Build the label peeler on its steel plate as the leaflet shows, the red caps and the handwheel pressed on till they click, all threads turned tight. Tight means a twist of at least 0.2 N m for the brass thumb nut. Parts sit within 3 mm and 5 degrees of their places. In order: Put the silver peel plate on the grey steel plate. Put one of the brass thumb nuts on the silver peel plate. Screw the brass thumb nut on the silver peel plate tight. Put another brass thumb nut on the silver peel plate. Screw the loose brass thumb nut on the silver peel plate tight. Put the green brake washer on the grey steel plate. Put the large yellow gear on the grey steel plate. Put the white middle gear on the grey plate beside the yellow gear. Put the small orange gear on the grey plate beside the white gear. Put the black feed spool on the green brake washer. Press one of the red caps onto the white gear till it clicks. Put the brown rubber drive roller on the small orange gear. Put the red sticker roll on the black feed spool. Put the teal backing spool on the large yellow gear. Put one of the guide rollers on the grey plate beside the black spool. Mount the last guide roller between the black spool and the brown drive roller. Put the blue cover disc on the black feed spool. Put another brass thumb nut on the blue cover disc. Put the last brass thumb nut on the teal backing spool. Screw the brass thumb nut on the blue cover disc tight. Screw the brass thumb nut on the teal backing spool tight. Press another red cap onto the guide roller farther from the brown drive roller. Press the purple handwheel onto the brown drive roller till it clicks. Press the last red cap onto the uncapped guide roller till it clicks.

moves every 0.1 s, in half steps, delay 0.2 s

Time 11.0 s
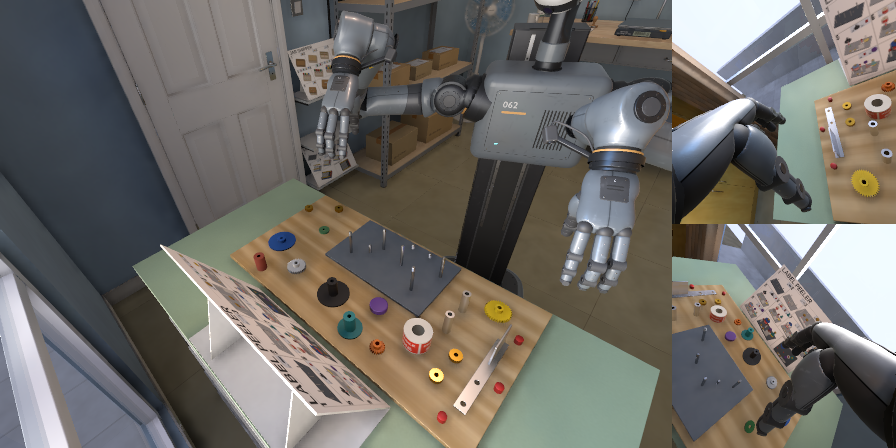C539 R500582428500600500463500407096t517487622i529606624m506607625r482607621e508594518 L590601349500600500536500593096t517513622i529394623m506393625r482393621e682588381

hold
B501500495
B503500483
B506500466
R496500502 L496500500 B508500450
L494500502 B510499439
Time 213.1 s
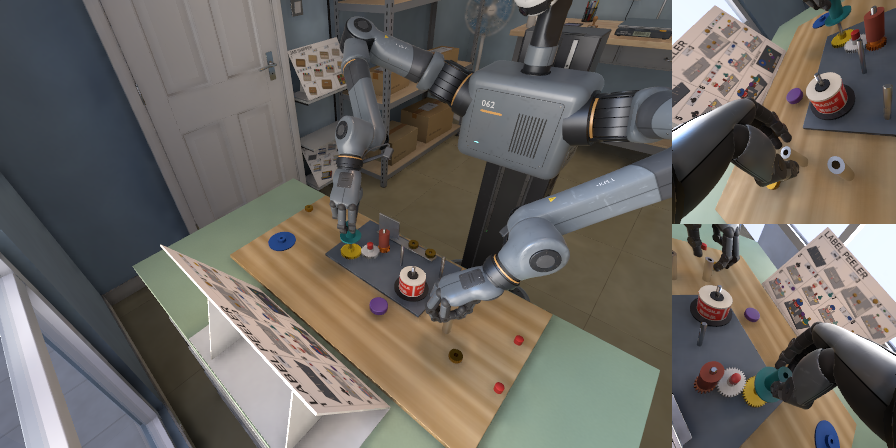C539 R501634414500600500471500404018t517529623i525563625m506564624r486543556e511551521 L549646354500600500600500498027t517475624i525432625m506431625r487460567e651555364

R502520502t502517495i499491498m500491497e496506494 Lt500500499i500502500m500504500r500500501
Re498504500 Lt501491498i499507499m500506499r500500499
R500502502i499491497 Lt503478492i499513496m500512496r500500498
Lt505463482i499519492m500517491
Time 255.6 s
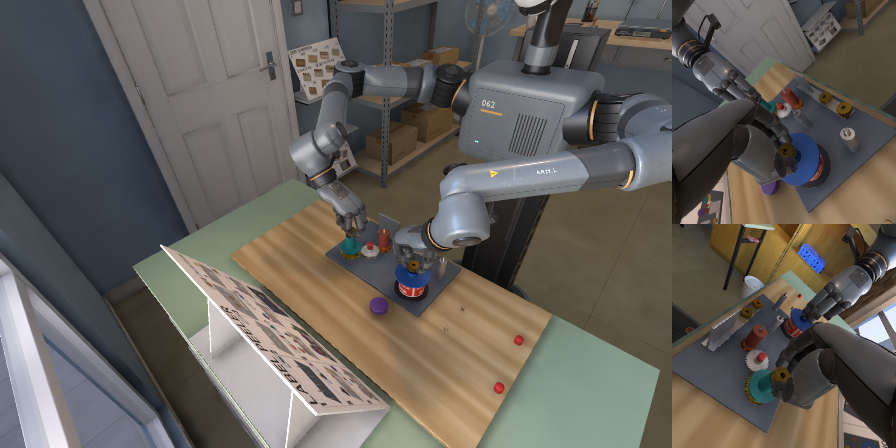C539 R500636415500600501569500427018t516530623i525564624m506563624r487541562e504574514 L535637380500600499550499413018t517471623i525435624m506436624r486458556e628566365

R500500500498576502500t503520493r500501497 L498500500500584498500
R500500500498574500500e509482523 L498500500500582498500t501482494i499510497
R502500500500574500500 L498500500500580498500
R504500498500580500500r500501499e496532508 L498500500498586500500e437506558
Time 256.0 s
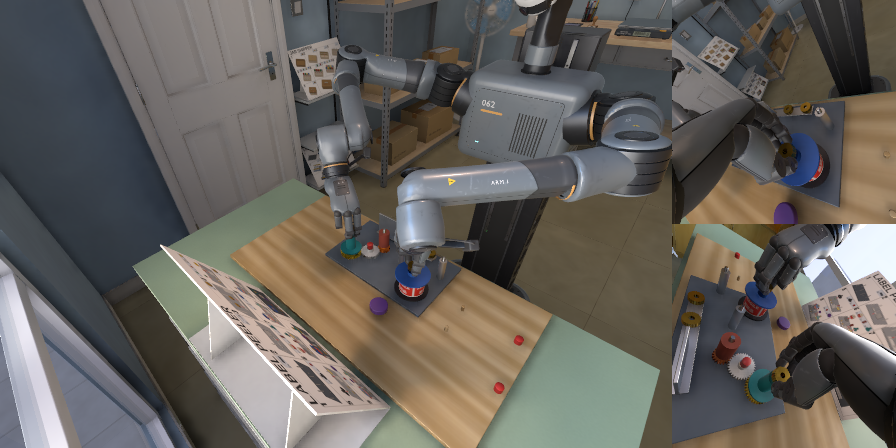C539 R500637415500600501512501401018t516530623i525565624m506563623r487541559e507567524 L534637380500600500485500401018t517471623i525435624m506436624r486458556e611574373

R502500498498590500500e490552495 L500500500498596500500
R502500498498598500500 L500500502498580498500t501491498i500505499m500505498
R502500498500602502500 L500500502500542498500t500501500i500501500m500501500
R502500496502604502500 L500500500500514500500t500501500i500499500m500499500
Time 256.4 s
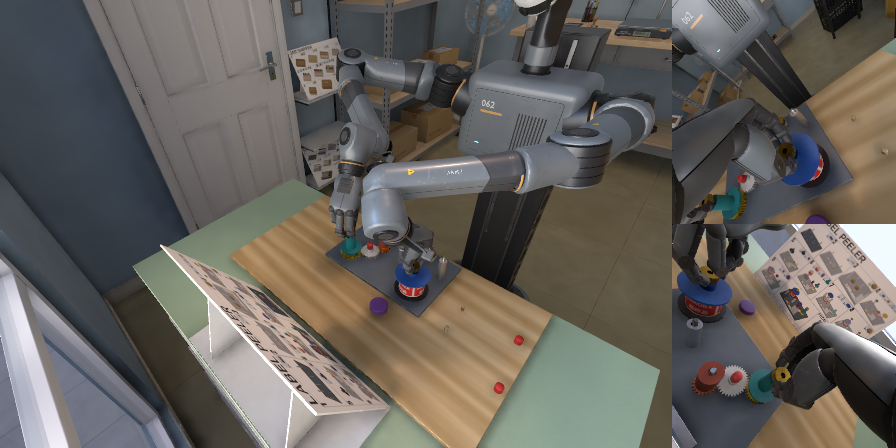C539 R500637415500600501453501412018t516530623i525565624m506564623r487542557e506572526 L534637380499600500428499430018t517470623i525435624m506436624r486458556e598577385

R500500496502604500500t504521493i499490497r500501500e491512410 L500500500t500501500i500499500m500498500
R500498498500582502500t502511497i500495499m500495498 L500500500498476500500t500501500i500498500m500498500
R500498498502542502500t501500500i500501500m500499500r500499500 L500500500500432500500t500502500i500497500m500497500e526492468
Rt500499500m500501500r500499500 L502500498500402500500t500504500i500496500m500496500
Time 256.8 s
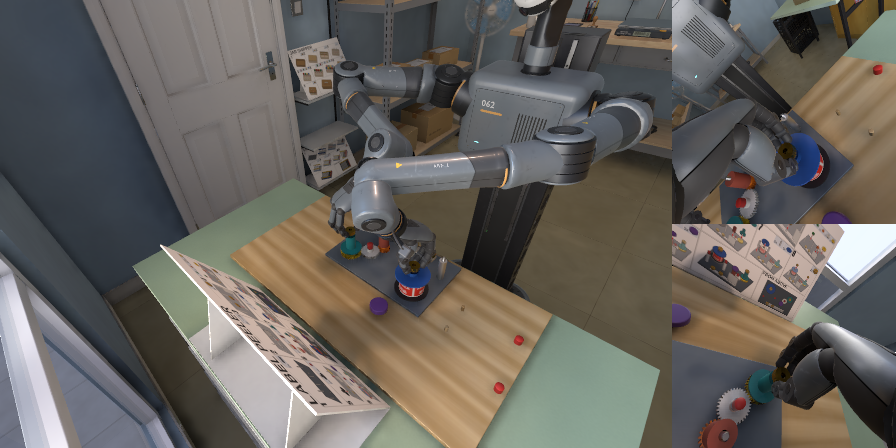C539 R500637415501600500405501469018t516530623i525565624m506564623r486542557e504576512 L534637380499600500416499445022t517473623i525433625m506434625r486458556e595577388

R502500498502502500500t500499500i500502500m500502500 L504498498500390500500t500503500m500497500
R502500500500478500500t500499500i500502500m500502500 L504498500502388502500i500499500m500498500r500501502e596478424
R502500500500436500500t500498500i500503500m500503500 L504498500502388502500m500499500r500501505
R500500504502406498500t500497500m500503500 L504498502502388502500t500501500r500501505e605458448
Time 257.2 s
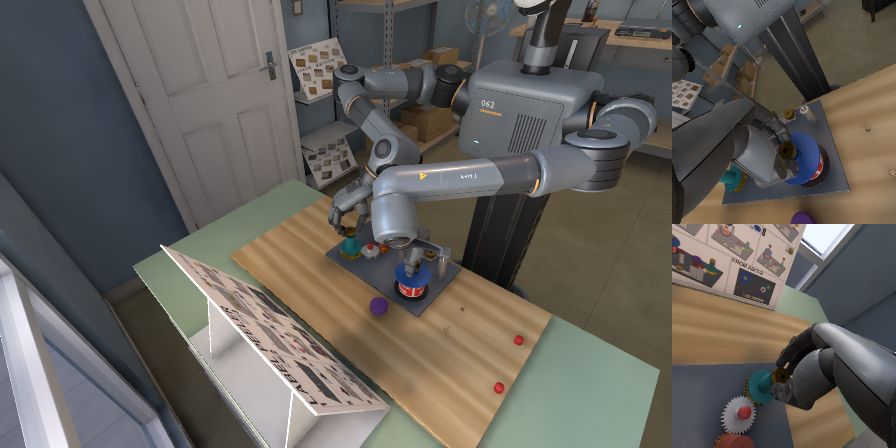C539 R500637414500600500401500487022t516527623i525566624m506565624r487542557e504577506 L534637380500600498466498406029t517476623i526429625m506431625r486458556e605575377

R500498506500398498500i500501500 L502498504502390502500r500501505
R498498506498400498500m500501500r500500501 L500498504502394502500t499496500i499506500m500505500r500501507e583436483
R498500504498404500500t501499500i500501500m500501500r500499505 L500500502502398502500
R496500502498410500500t501499500r500498506 L502500500500414502500i499506500m500505500
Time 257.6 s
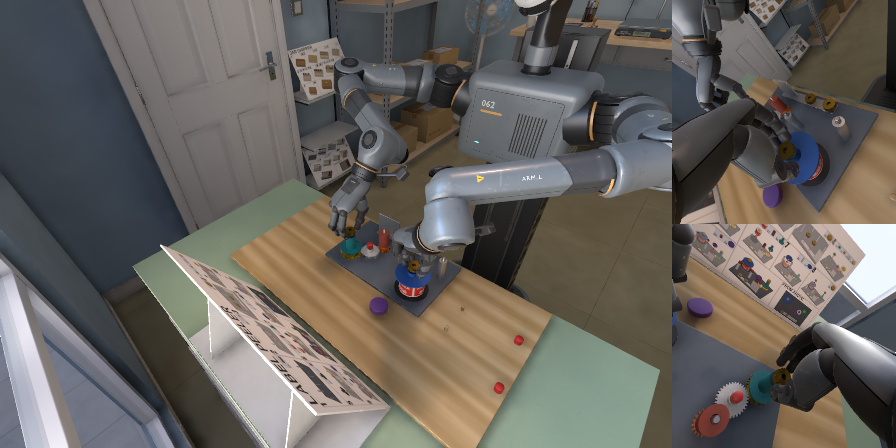C539 R500637414501600501426501433027t516525623i526569624m506569624r487542557e505575520 L534637379501600499546498411030t517476623i526429625m506430625r487459561e626567366

R498500500500416498500r500498506 L502500502500452504500t500497500i500502500m500504500r500500501
R496500500500422498500i500501501r500499505 Lt501499500i500503500m500501500
R496500498500424498500t500499501m500501501r500500504 L500500498500498500500t502484496i499509497m500508497r500500498
R498500498500422498500 Lt503476492i499513496m500511495r500500497
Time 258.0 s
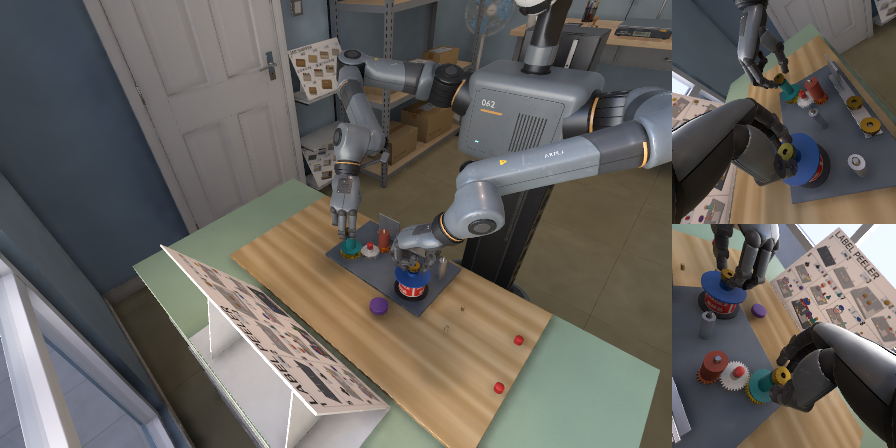C539 R500637415500600501485501401029t517524623i526570624m506570624r487540562e507571527 L535636380500600500588499452022t516473623i525434625m506435625r487460567e635553367

R502500500500420498500e488532461 L500500500t503480494i499511496m500509496
R502498500500412498500 Lt503482495i499511497r500500497
R500500500500402498500t500504500i500496500m500497500 Lt503484496m500507498r500500497
R500500498502396498500t500507500i499494500m500494500 Lt503485496
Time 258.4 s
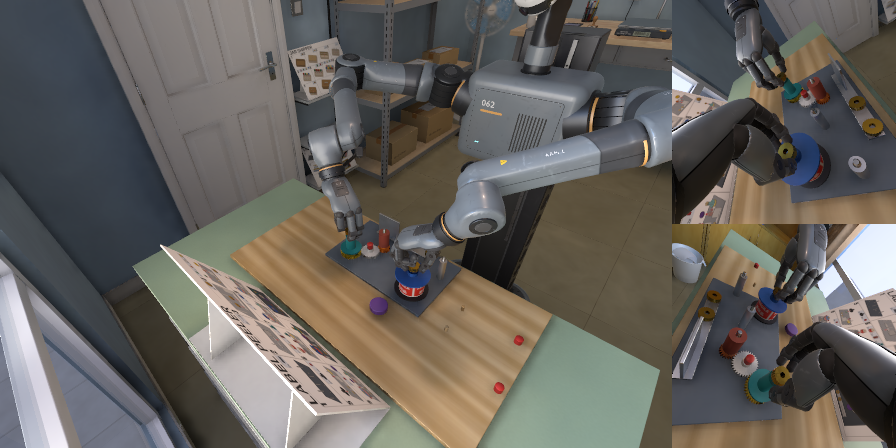C539 R500637415500600500542500409031t516523624i526570625m506571625r487540566e505574521 L535637380501600500588499453018t516471623i525435625m506437624r487460564e635553367

R502500500502400498500i499494500 Lt503486496i499509497m500506498r500500497
R502498500502434500500t500505500i500495500m500494500 Lt503487497i499508498m500505498r500500497
Rt501509497i500495498m500497498r500500499e502500472 Lt502489497m500504498
R500498500502496500500t502519494i499491497m500494497r500500497 Li499507498r500499497
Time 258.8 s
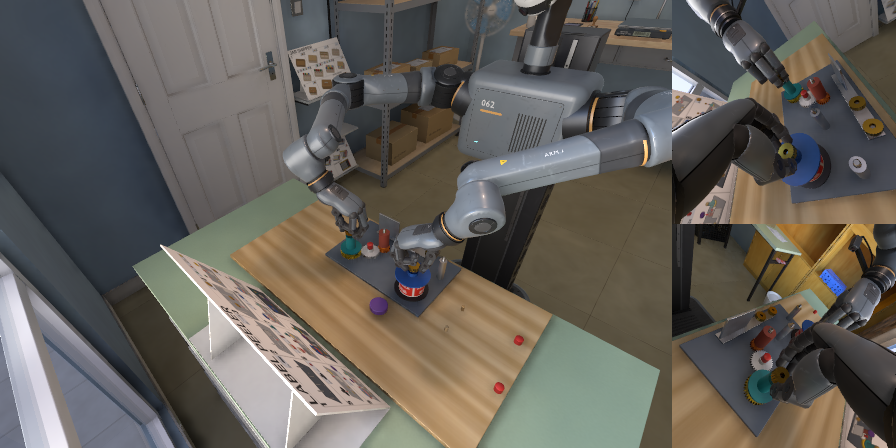C539 R500637415501600499592499461022t517527624i525566625m506566625r487540566e503582504 L534637380500600500588499453019t516472623i525436625m506437624r487460561e635553367

Rt501518494i499492497 Lt502490498m500503499
Ri499491498m500494498r500500497
R502498500500504500500i499490497m500493498r500500497 L502500500500504500500t502489497r500499499
R502498502500534502500 L502500500500536500500e491540486
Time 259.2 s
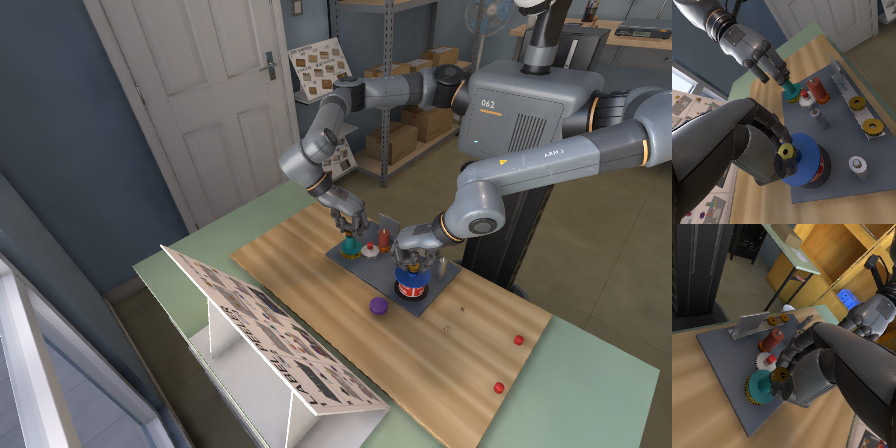C539 R500637415501600500596499472018t517530623i525565625m506564624r487540564e504583501 L534637380501600500588499453019t516472623i525436625m506437624r487459558e635553367

R502498502500568502500m500494498r500500497 L500500500500572500500
R500498502500590500500e501472582 L500500500502594500500t501489497m500504498r500499499e447576493
R500498500500598500500t502515496i499492498m500495498r500500497 L500500498502606500500t501486497i499509498m500506498
R500498502500596502500r500501498 L500500500500604500500t500484495i499511497m500507497e411552525
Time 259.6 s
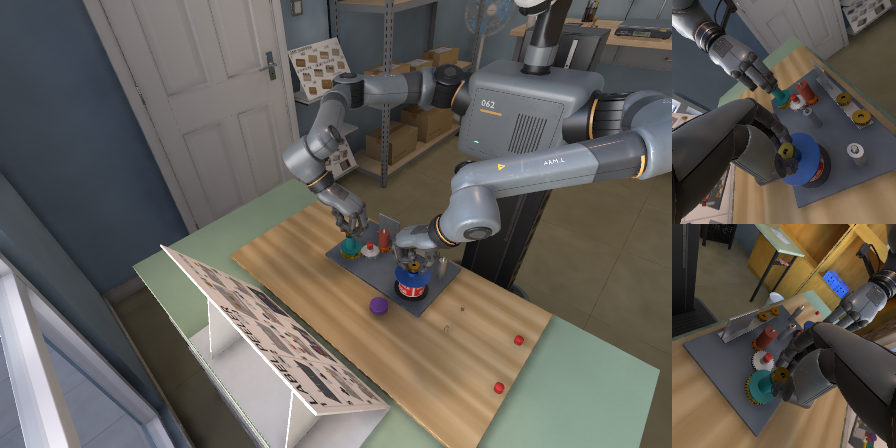C539 R500637415500600500586500448018t516529623i525564625m506564624r487540561e503581508 L534637380500600499573499431019t517472623i525435625m506437625r487458557e633561365

R500498502498590502500r500501498 L500500500500596498500t501482495i499512497m500508497
R500500500498584500500t502514496 L500500500500590498500t500483495e411528547
R500498500498580500500t502513497i499492498r500501499 L500500500500588498500t501485496i499511497
R502498500498580502500m500495498 L500500500498586498500t501486496i499510497m500506498
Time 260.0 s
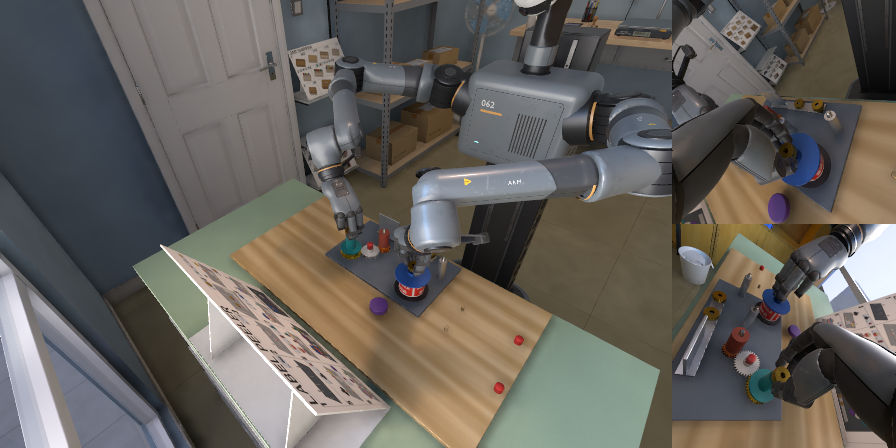C539 R500637415500600501531501405018t516530623i525565625m506564624r487541558e505574523 L534637380500600500506500400018t517471623i525435625m506437624r486457556e616573370

R502500498500584500500t502512497i499493498r500501499e498534508 L500502500498590500500t501488497i499509497e431510560
R502500498500594500500t502511497m500496498r500501499 L500500500498600500500t500489497m500505498
R502500498500602502500t503510497i500494498 L498500500498582498500t500494499i500504499m500503499
R502500498500604502500m500496499 L498500500498542498500t500499500i500500501m500501500
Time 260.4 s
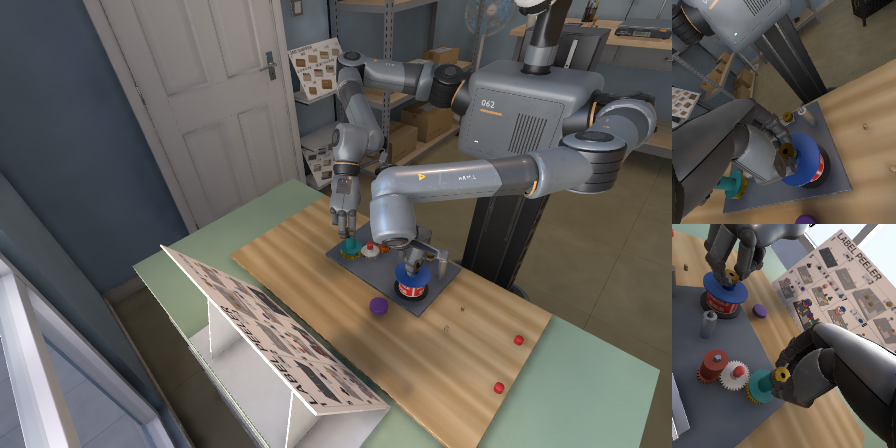C539 R500637415500600501471501404019t516529624i525565625m506564624r487542557e506575527 L534637380499600501443500418018t517471623i525435625m506437625r486457556e601577382

R502498498500604502500 Lt500501500i500499500m500499500
R500498496500604502500t502513496i499492498m500495498 Lt500502500i500499500m500498500
R500498498502582502500t501507499i500496499m500497499 L500502498500476500500i500498499m500498499
R502498498502542500500t500501500i500501500m500500499 L502502498500432502500t500503500i500498500m500497500e530488464
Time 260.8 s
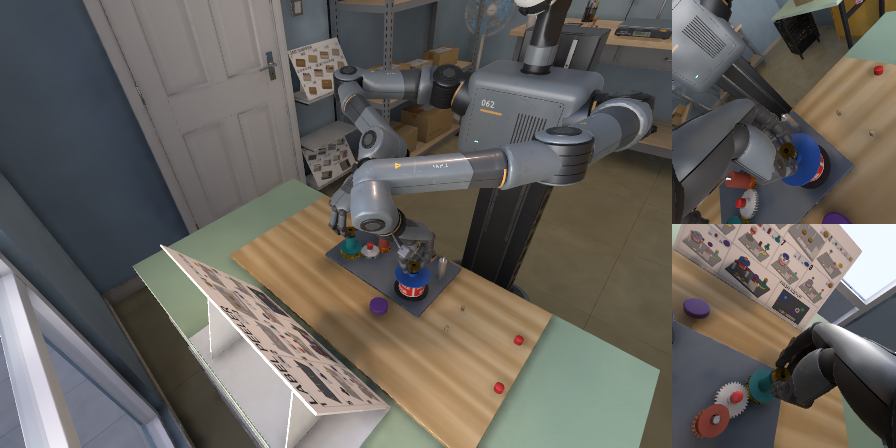C539 R500637415501600500413501451019t516529623i525565625m506565624r486543556e504582517 L534637380500600500416500445021t517472624i525433626m506436625r486457556e595578388

Rt500499500m500501500e499496484 L502500498500400502500t500504500i501495499m500495500r500501504
R502498500502502500500t501499500i500502500m500502500 L504496500500390500500t500503500r500503506
R500498500502478500500t501498500i500503500m500502500 L504498502500388500500i500498500r500502507
R500500502502436500500t501498500i500503500m500503500 L502500500502388502500r500501506e602474432
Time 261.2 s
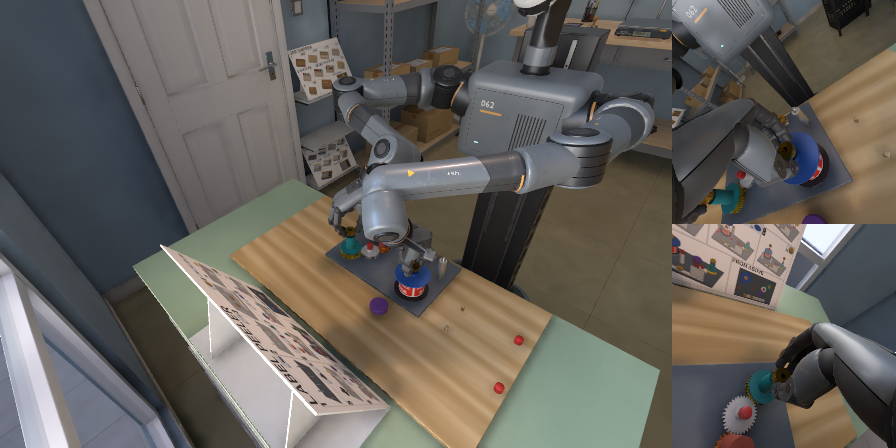C539 R500637415501600500401501487021t515528624i525566625m506565624r486543556e503584507 L534637380500600499447499415027t517475624i526431625m506432625r486457557e601576381

R500500504500406500500t500496500i500504500m500505500r500499504 L502498500502388504500i500501500r500500505
R500500506498398500500t500497500r500499505 L502496504500390502500e600446464
R500500504500400498500m500502500r500499505 L502496504500392502500t500495500i499507500m500505500r500500502
R500500502500404498500t501499500r500499506 L502498502502398504500i499505500e566428498
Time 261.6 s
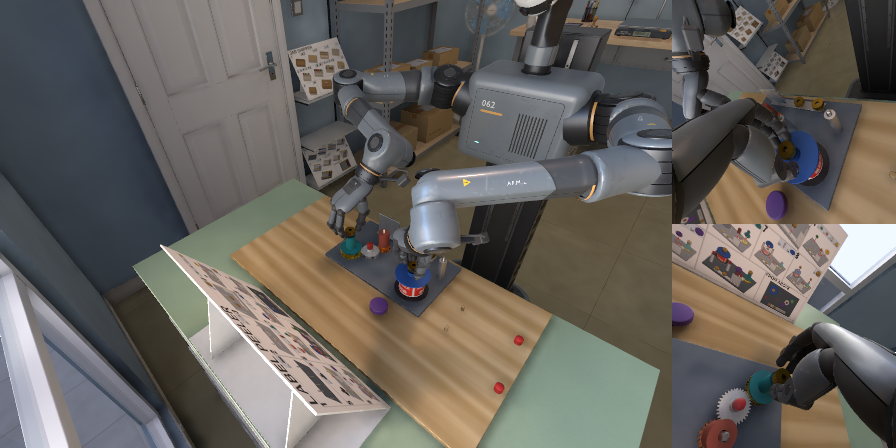C539 R500637414500600501414501449027t516525624i526569625m506569624r486542557e504582517 L534637379501600499527499404031t517477624i526429625m506429625r487460565e621570367

R498500500498408498500r500499505 L502500502502414504500i499506500m500505500
R496498502498412498500r500499504 L502500502502450502500t500496500i500502500m500504500
R496498502498416498500 Lt501492498i499506498m500504498
R496500500500418498500r500500501 Lt502479493i499512496m500510495r500500497
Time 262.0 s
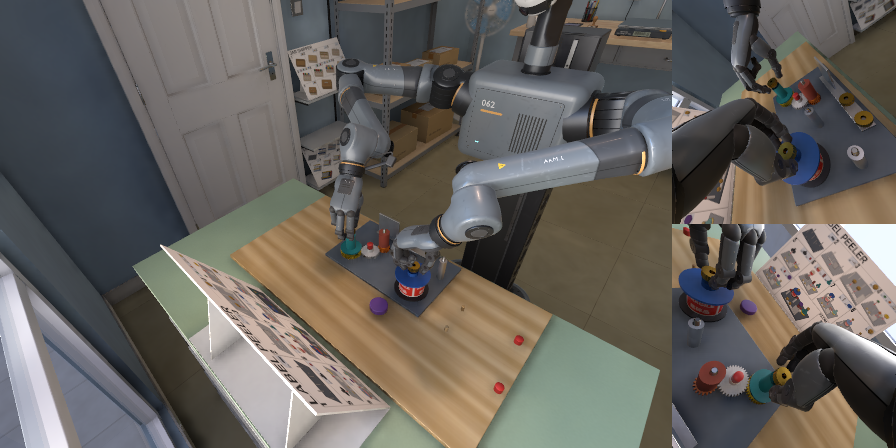C539 R500637415500600501470501405031t517523624i526571625m506571624r487541564e506577528 L535637380501600499585499447022t517473624i525433625m506434625r487460567e635555367

R500500496500418500500r500500501 Lt503474490i499514495m500512494
R502498498500414498500e487538451 Lt503477492i499512496m500510496
R502498500500406498500 Li499513496m500511496r500500497
R500500500500400498500t500504500i500496500m500497500 Lr500500497
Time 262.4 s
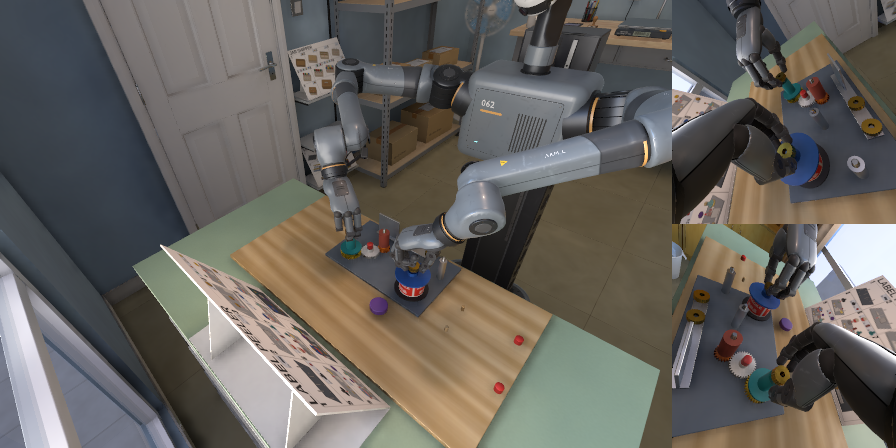C539 R500637415499600501531501405031t517523624i526571625m506571624r487540566e505577524 L535637380501600500588499453018t516470623i525436624m506436624r487460564e636553367

R500500498502396498500t500505500i499495500m500496500 Lt503479493i499512497m500510497
R502500498502408498500t500505500i499495500m500496500 Lt503480494i499511497m500509497r500500497
R504500500502446498500t500505500i500499500m500496500e503502446 Lt503482494i499510497m500508497
Rt499500500m500496501 Lt502484495r500499497e498498502
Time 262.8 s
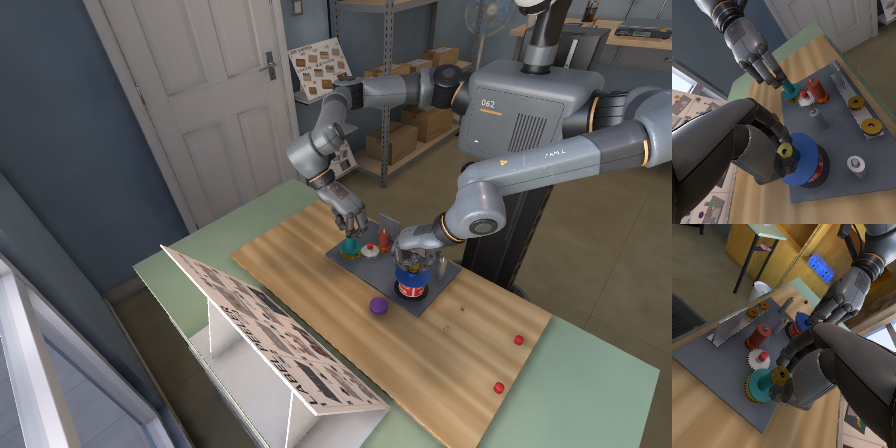C539 R499637415500600499586500450026t517526624i525568625m506569624r487540567e503586508 L535637380501600500588499453018t516470623i525436624m506436624r487460561e636553367

R500498502t500510497i500494498m500497499r500500499e502502496 L500498500t502486496i499509498m500507498
Rt502524492i499487496m500491496r500500497e500504498 Lm500506497r500499498e498494500
Rt503527490i499485496m500490495 Lt502487496i499508498m500506498r500499498
Ri499487496r500500497 Lt501488497i499507498m500505498r500499499
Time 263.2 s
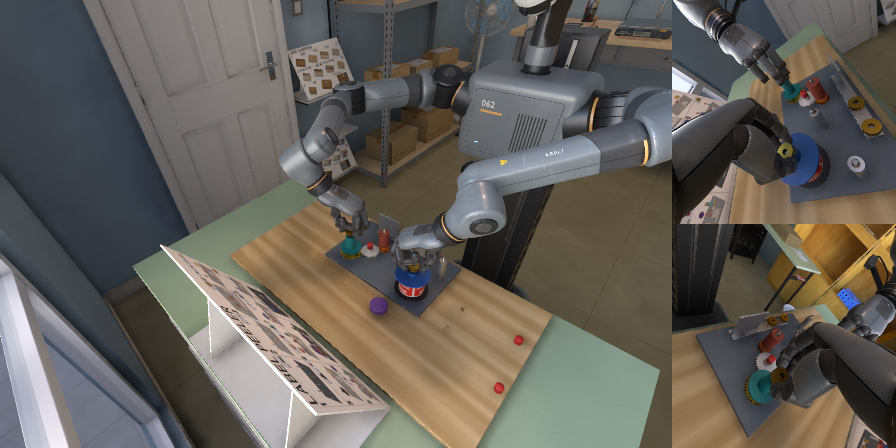C539 R500636415501600499596499472021t517528624i525566625m506565625r487540567e504586501 L535637380501600500588500453018t517471623i525436625m506436624r487459558e635552367

R502500500500510500500t504526490i499487496m500490496r500500497 L500500500500512500500t501489497m500504498r500499499
R502500500500544500500t504524491m500491496r500500497 L500500500500548500500
R500500500500576500500t504522492i499489496m500492496r500500497 L500500498500580500500i500506498e467574484
R500500500500592500500t504520493i499490497m500493497r500500497 L500500498500598500500t501487497i499507498
